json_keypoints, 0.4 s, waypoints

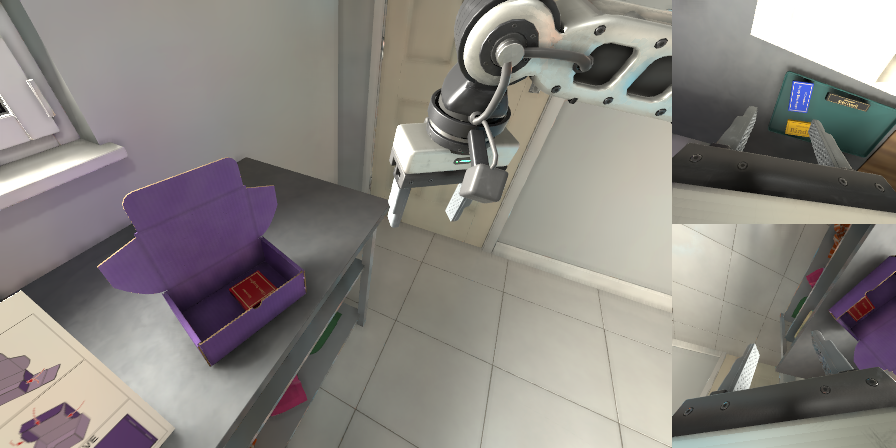R 403 -175 327, 21 0 -98, 0 100 0, 70. L 394 505 201, 2 1 -100, -85 52 -1, 70. Base. Head -9 40. Camera 124 -13 560, 76 -12 -64, -16 -99 0
{"right": {"points": [377.5, -174.5, 444.6, 402.7, -220.0, 327.4, 402.9, -129.6, 327.2]}, "left": {"points": [391.7, 503.7, 320.8, 355.7, 528.1, 200.3, 432.5, 481.5, 201.4]}, "base": [0.0, 0.0, 0.000], "head": [-0.158, 0.696]}

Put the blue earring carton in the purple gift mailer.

{"right": {"points": [377.8, -174.5, 444.4, 402.9, -220.0, 327.2, 403.1, -129.6, 327.0]}, "left": {"points": [367.7, 545.5, 226.6, 327.4, 565.5, 106.6, 407.9, 525.7, 106.5]}}
